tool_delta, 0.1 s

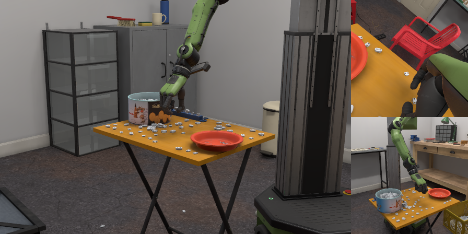R -2 372 1532, 2 100 2, -62 3 -79, 15, tips 17 26 107, 17 68 108, 6 44 74, -10 40 66. Base. Camera 444, 0 24 97, 100 -1 0

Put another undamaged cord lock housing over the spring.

R481484492503504528499t500501500i500500500m500500500r500500500
